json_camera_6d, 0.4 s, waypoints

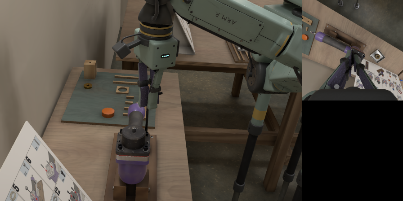R -1 -1 776, -7 85 52, 46 49 -74, 4. Camera 666, 6 -85 -52
{"arm": {"position": [-0.001, -0.001, 0.776], "rotation": [0.888, -0.189, 0.419, 0.455, 0.490, -0.743], "gripper": 0.004}}

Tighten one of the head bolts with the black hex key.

{"arm": {"position": [-0.005, -0.003, 0.778], "rotation": [0.134, -0.511, 0.849, 0.989, 0.126, -0.081], "gripper": 0.000}}
